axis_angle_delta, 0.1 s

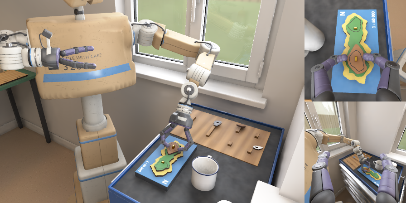R 280 -6 394, 12 99 -7, 99 -12 -8, 126, tips 0 -74 146, 0 74 147. L 427 238 39, 37 -45 -81, -77 -64 0, 35, tips 0 26 130, 0 -26 131. Base. Camera 1065 -91 649, -82 31 -49, 36 93 0

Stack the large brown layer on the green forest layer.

right position: 0.0 0.0 0.0
left position: 0.0 0.0 -0.1; rotation: -0.24 0.97 0.03 0.1; gripper: 3.5; thumb: 0.0 0.1 0.1; index: 0.0 0.0 0.0
base: 0.0 0.0 0.0
